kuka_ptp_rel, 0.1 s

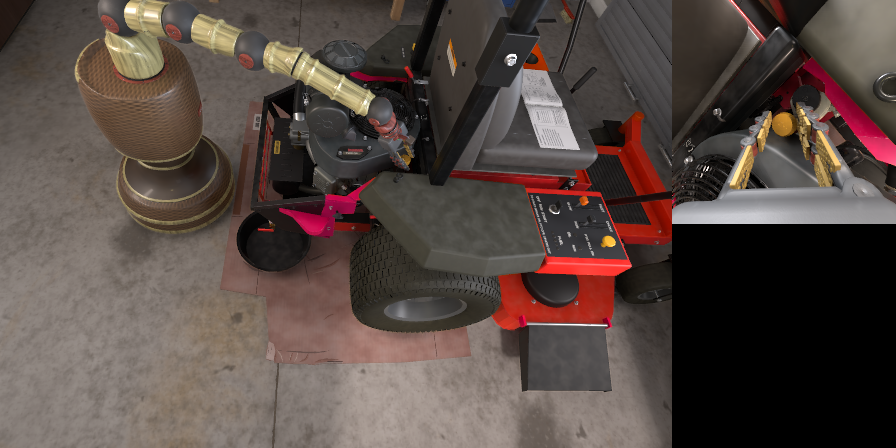R joints 20 80 5 21 20 46 -169, 991 -271 666, 54 7 -84, -53 -75 -40, 41. Torso joints 18. Camera 613 -1182 1727, 10 51 -86, 99 -1 11

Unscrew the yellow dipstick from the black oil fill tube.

PTP_REL {A1 -0.01, A2 0.18, A3 -0.08, A4 -0.26, A5 -0.07, A6 0.08, A7 -0.24}
GRIP(55.9)
